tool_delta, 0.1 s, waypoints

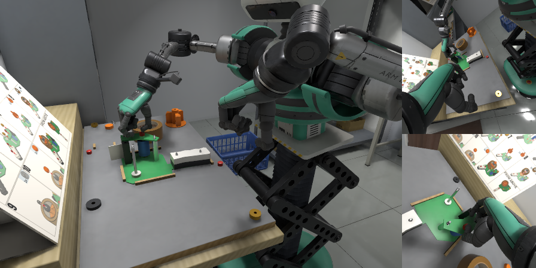R -191 342 703, -1 100 -1, -69 -1 -72, 12, tips 17 28 104, 17 67 107, 7 43 74, -10 40 66, -21 39 59. L 86 227 434, -1 100 -1, 52 0 -85, 24, tips 16 -20 106, 16 -74 108, 6 -43 74, -10 -40 66, -22 -39 60. Base. Camera 440, 0 43 90, 100 1 0

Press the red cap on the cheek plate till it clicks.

R500503508501501500501t501499504i500501500m500500499r500500500l500500500 L497500501501500500501t500500500i500500500m500500499r500500500l500500499 B500500500
